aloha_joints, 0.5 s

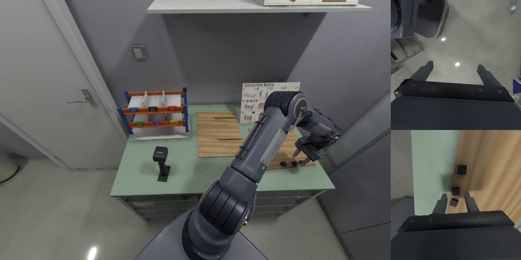R joints 83 41 -37 70 36 59 -9, -59 -719 61, 0 0 -100, 91 -41 0, 42. L joints 43 -29 -22 123 -21 67 -39, 89 440 253, 0 0 -100, -34 94 0, 110. Torso joints 414. Base. Head -45 48. Camera 25 -57 743, 47 -47 -75, -71 -71 0
[0.746, -0.513, -0.384, 2.151, -0.361, 1.169, -0.678, 1.00, 1.446, 0.718, -0.653, 1.230, 0.621, 1.030, -0.163, 0.39, 0.414, 0.000, 0.000, 0.000, -0.787, 0.842]

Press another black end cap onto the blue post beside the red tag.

[0.746, -0.513, -0.384, 2.151, -0.361, 1.169, -0.678, 1.00, 1.457, 0.758, -0.638, 1.221, 0.639, 1.002, -0.161, 0.39, 0.414, 0.000, 0.000, 0.000, -0.784, 0.842]
